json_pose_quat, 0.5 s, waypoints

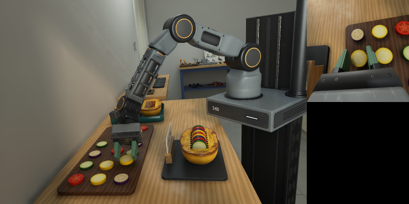R 637 -21 903, 48 62 -61, 78 -62 -1, 43. Base. Camera 902 586 1253, -52 -81 -27, -82 56 -10
{"arm": {"position": [0.637, -0.021, 0.903], "rotation": [0.195, -0.810, -0.389, -0.393], "gripper": 0.043}, "base": [0.000, 0.000, 0.000]}

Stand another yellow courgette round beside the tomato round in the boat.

{"arm": {"position": [0.571, -0.150, 0.966], "rotation": [0.103, -0.875, -0.421, -0.214], "gripper": 0.041}}
